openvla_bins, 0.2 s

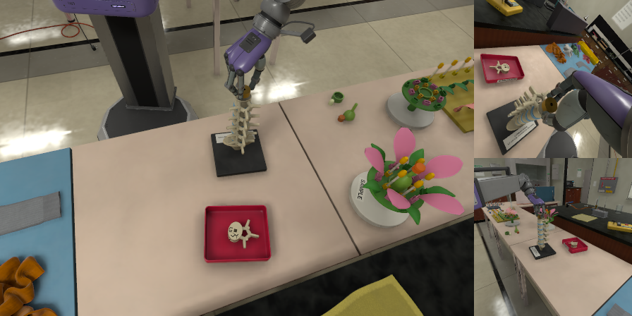R 18 -170 665, -5 52 85, -77 52 -36, 28, tips 16 24 122, 24 68 124, 6 68 123, -8 28 64, -17 31 56. Base. Camera 1551, 6 -51 -86

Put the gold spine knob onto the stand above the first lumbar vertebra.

128 128 128 132 93 69 91 128 125 128 128 131 128 128 131 128 129 129 128 128 128 128 128 128 128
